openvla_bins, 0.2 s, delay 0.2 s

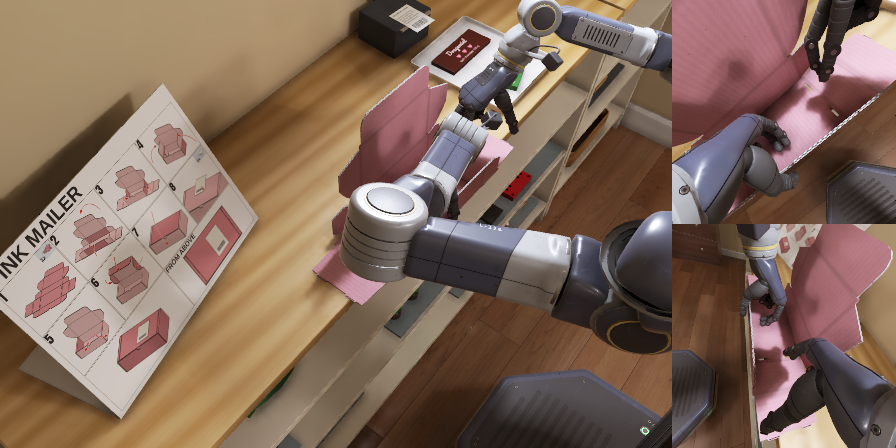R 279 -163 1342, 15 77 62, -95 28 -12, 96, tips 15 -12 123, 23 104 125, 6 106 125, -10 40 67, -22 39 60. L 186 -21 1281, 30 73 61, 63 33 -70, 38, tips 15 -17 124, 23 -71 124, 6 -70 124, -10 -41 64, -21 -39 59. Base. Camera 1816, 1 -62 -79

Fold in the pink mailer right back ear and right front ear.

133 119 136 119 144 151 255 128 128 128 128 128 128 128 128 128 128 128 128 128 128 128 128 128 128 128 128 128 103 128 128 128 128 128 128 128 128 128 128 128 128 128 128 128 128 128 128
